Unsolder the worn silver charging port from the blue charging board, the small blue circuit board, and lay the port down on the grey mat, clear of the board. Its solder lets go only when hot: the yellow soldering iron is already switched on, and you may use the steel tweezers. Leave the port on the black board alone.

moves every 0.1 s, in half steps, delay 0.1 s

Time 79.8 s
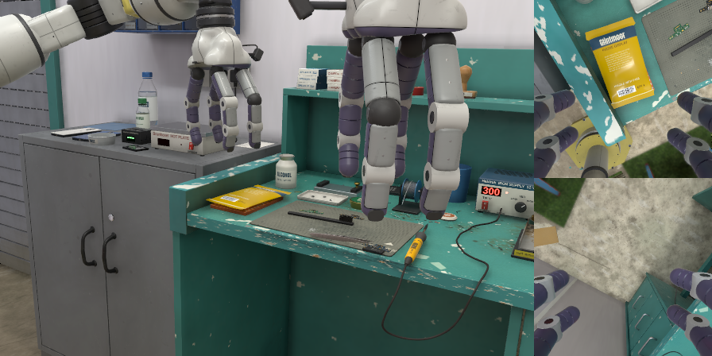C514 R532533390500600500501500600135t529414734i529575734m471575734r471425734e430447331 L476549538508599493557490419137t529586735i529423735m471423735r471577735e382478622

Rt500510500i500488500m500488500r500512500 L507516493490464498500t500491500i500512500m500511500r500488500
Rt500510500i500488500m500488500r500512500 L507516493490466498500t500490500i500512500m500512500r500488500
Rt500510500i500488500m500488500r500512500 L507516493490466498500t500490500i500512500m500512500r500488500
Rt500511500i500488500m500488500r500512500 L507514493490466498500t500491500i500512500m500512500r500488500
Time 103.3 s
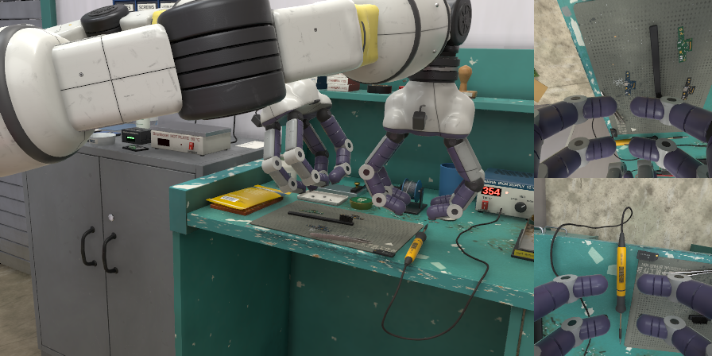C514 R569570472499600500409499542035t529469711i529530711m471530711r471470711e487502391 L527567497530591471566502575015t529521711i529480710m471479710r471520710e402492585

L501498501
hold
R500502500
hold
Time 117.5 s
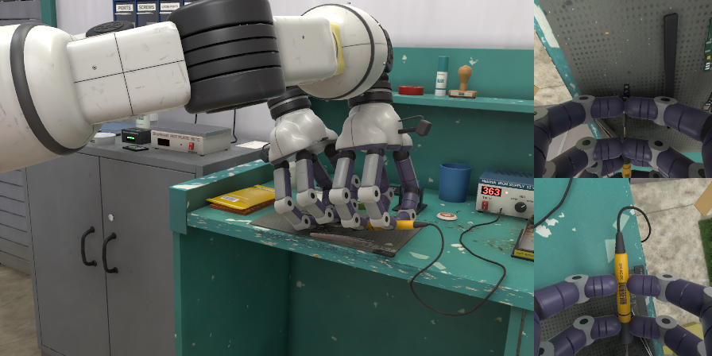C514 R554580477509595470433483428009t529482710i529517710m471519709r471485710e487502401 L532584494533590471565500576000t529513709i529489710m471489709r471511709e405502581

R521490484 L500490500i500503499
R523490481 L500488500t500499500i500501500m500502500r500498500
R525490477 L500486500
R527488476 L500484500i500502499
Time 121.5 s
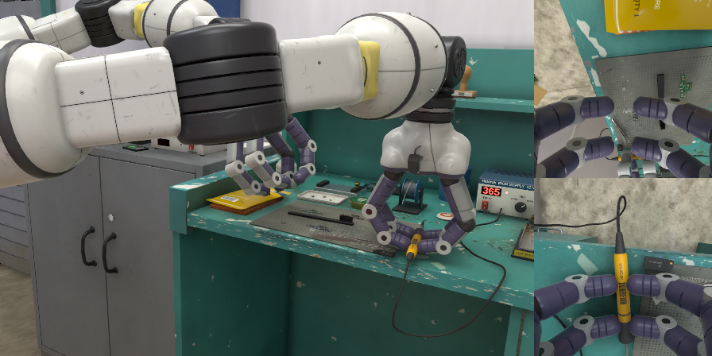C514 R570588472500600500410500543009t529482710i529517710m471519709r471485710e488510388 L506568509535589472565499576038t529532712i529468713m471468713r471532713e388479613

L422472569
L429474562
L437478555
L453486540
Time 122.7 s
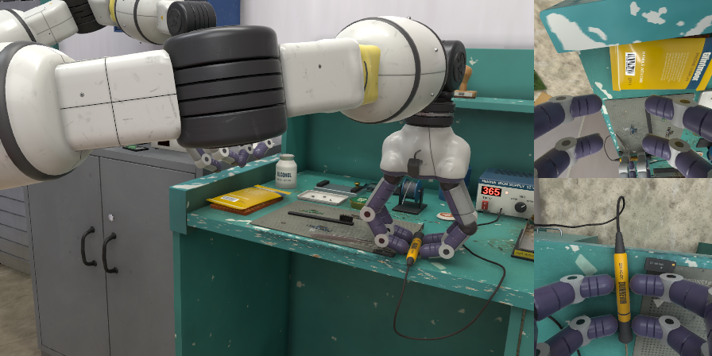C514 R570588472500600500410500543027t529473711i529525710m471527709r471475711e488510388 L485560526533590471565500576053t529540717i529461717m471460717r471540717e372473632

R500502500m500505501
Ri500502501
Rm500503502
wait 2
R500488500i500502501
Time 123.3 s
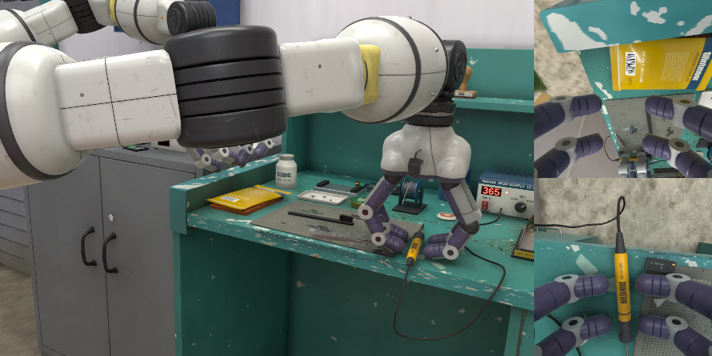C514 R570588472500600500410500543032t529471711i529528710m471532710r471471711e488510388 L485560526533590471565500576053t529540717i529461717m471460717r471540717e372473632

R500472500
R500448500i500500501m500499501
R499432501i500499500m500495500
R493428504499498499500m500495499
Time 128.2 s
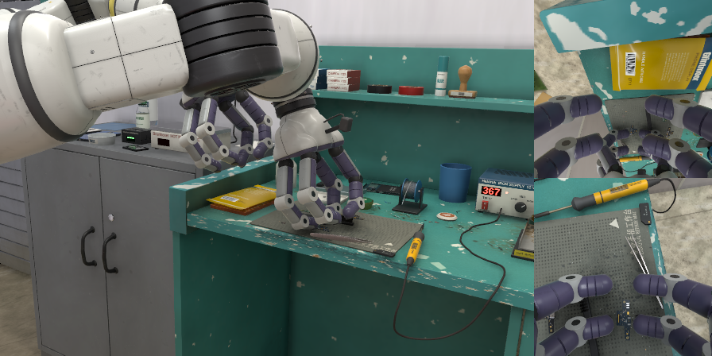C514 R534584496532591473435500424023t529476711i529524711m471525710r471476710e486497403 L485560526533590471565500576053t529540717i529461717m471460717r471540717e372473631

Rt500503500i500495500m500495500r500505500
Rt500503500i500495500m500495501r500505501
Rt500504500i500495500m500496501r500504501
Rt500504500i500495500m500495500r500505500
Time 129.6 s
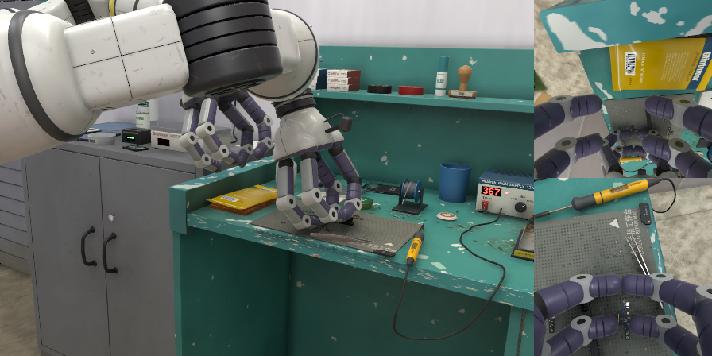C514 R534584496532591473435500424000t529487710i529509710m471520710r471481710e486497403 L485560526533590471565500576053t529540717i529461717m471460717r471540717e372473631

R500498500
R500492500
R500480500
R500470500
R510464493
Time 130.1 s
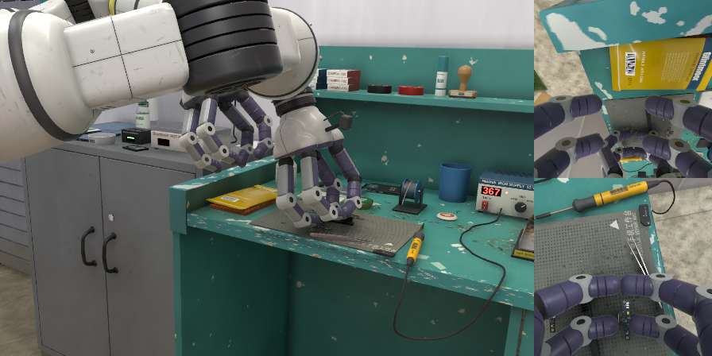C514 R534582496532591473435500424000t529487710i529509710m471520710r471481710e485495403 L485560526533590471565500576053t529540717i529461717m471460717r471540717e372473631

R526466481
R548474467
R566488453
R579498444
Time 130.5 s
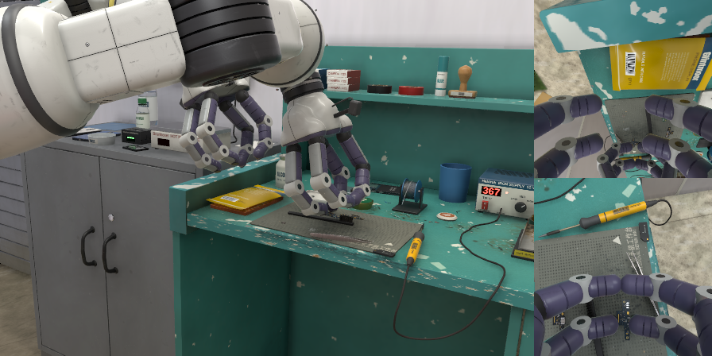C514 R541575491532591473435500424000t529487710i529509710m471520710r471481710e485494399 L485560526533590471565500576053t529540717i529461717m471460717r471540717e372473631

R582502444e499504466
R577500445
R570500452
R553512463
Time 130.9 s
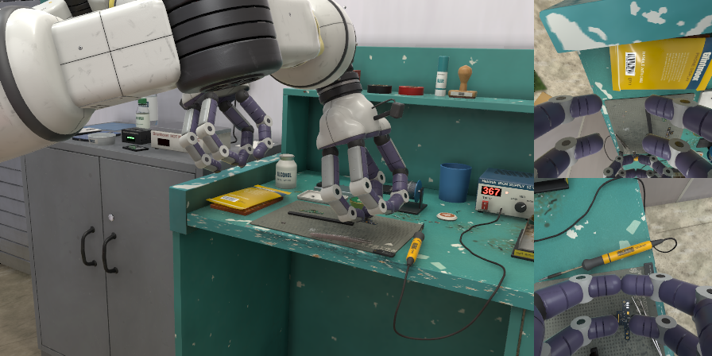C514 R557575479530591472435499424000t529487710i529509710m471520710r471481710e485496394 L485560526533590471565500576053t529540717i529461717m471460717r471540717e372473631

R534526477
R516534491
R506534497i500498499
R500528500
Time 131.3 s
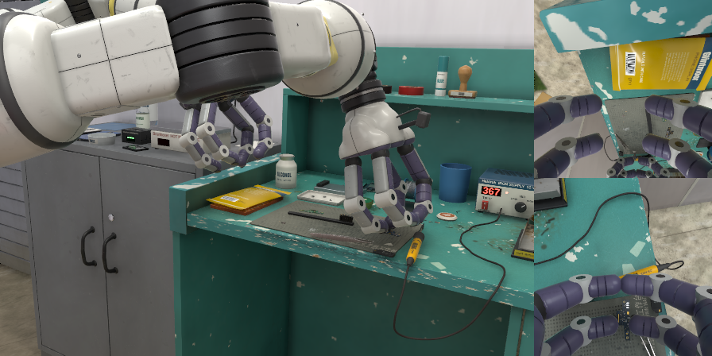C514 R564580475531591472435499424000t529487710i529509710m471520710r471481710e486499392 L485560526533590471565500576053t529540717i529461717m471460717r471540717e372473631

R499518501
R499510501
hold
hold
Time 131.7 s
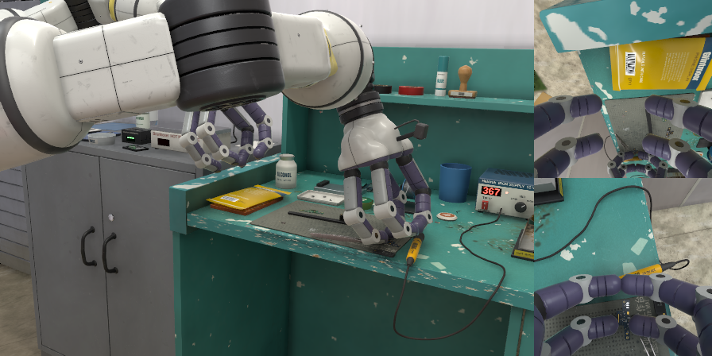C514 R564584475532591472435500424000t529487710i529509710m471520710r471481710e486500392 L485560526533590471565500576053t529540717i529461717m471460717r471540717e372473631

hold
hold
Rt500498500i500501499m500498499r500502499
Rt500493500i500509500m500502500r500497500
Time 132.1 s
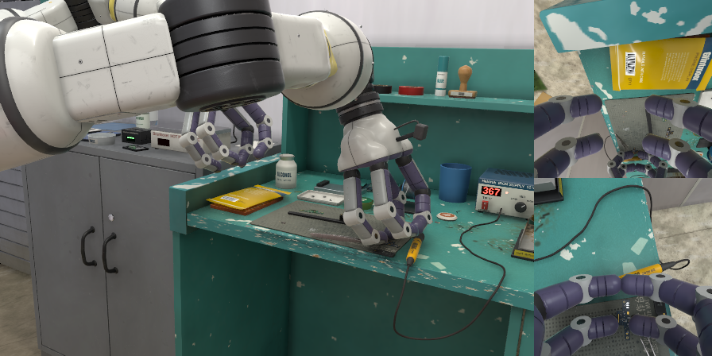C514 R564584475532591472435500424000t529487710i529509710m471520710r471481710e486500392 L485560526533590471565500576053t529540717i529461717m471460717r471540717e372473631

Rt500487502i500516500m500506500r500493500
Rt500489500i500516501m500507500r500493500
Rt500494500i500509501
hold
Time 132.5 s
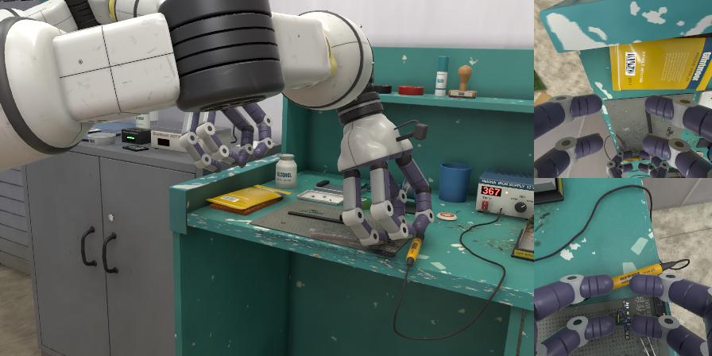C514 R564584475532591472435500424026t529474711i529525710m471525710r471475710e486500392 L485560526533590471565500576053t529540717i529461717m471460717r471540717e372473631

hold
hold
R500494500
R500484500
R500470500
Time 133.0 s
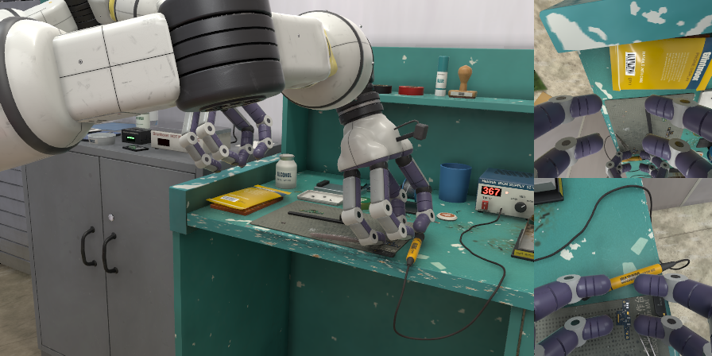C514 R564583475532591472435500424028t529473711i529526711m471526710r471474710e486500392 L485560526533590471565500576053t529540717i529461717m471460717r471540717e372473631

R500458500
R497444503
R493430507t500499500i500502500m500502500r500498500
R485422514t500489502i500514506m500514507r500486507e488456514
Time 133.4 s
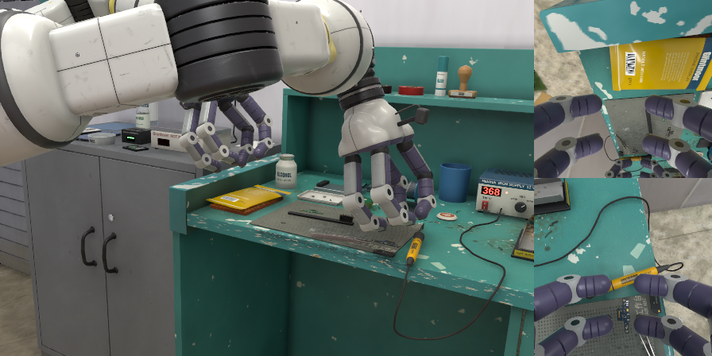C514 R563573475532591473435500424028t529473711i529526711m471527710r471474710e485495392 L485561526533590471565500576053t529540717i529461717m471460717r471540717e372473631

R479424519t500488506m500513507e488458516
R479440516i500510505
R485462511
R494480505t500499501
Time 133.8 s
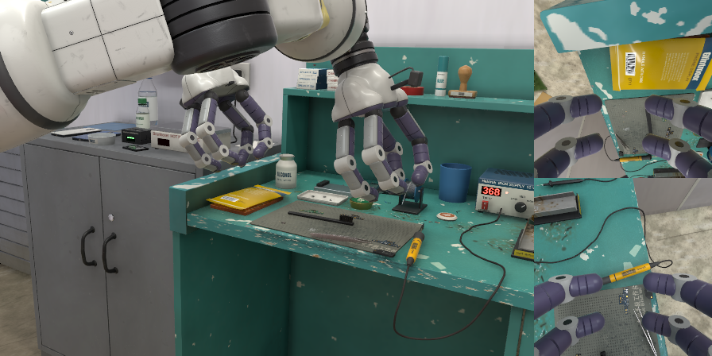C514 R559559479532591473435500424053t529461716i529540717m471539717r471461717e483488394 L485560526533590471565500576053t529540717i529461717m471460717r471540717e372473631

hold
hold
hold
hold
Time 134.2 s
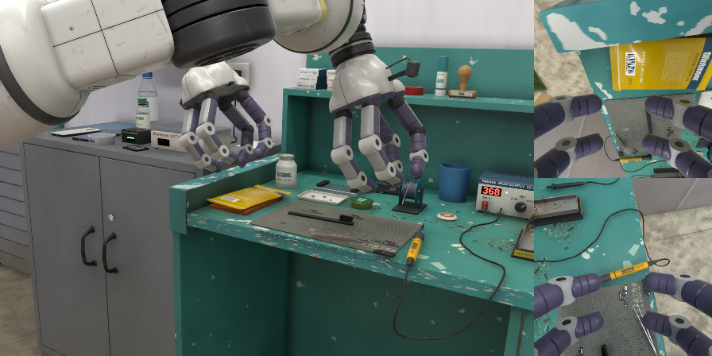C514 R559558479532591473435500424054t529461717i529540717m471540717r471460717e483488395 L485560526533590471565500576053t529540717i529461717m471460717r471540717e372473631

hold
hold
hold
hold
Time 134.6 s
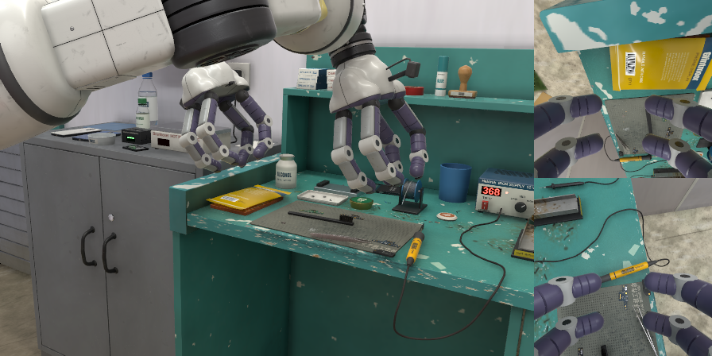C514 R559558479532591472435500424054t529460717i529540717m471540717r471460717e483488395 L485560526533590471565500576053t529540717i529461717m471460717r471540717e372473631

hold
hold
hold
hold
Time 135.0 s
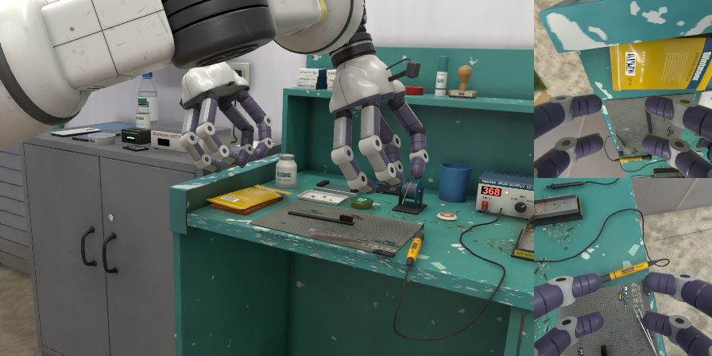C514 R559558479532591472435500424054t529460717i529540717m471540717r471460717e483488395 L485560526533590471565500576053t529540717i529461717m471460717r471540717e372473631

done
